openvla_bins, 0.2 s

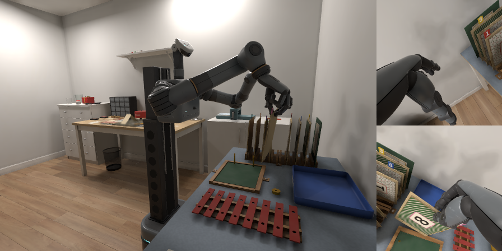R 314 -52 707, -1 94 34, 83 20 -53, 0, tips 16 40 123, 24 55 125, 6 55 124, -13 42 57. L 507 -111 1096, 3 98 19, -89 -6 46, 96, tips 17 13 122, 29 -106 123, 6 -107 125, -18 -107 121. Base. Camera 348, -3 -98 -19

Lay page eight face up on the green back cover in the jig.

108 134 118 151 146 138 1 128 128 128 128 128 128 128 128 128 128 128 128 128 128 128 128 128 128 255 128 128 128 128 128 128 128 128 128 128 128 128 128 128 128
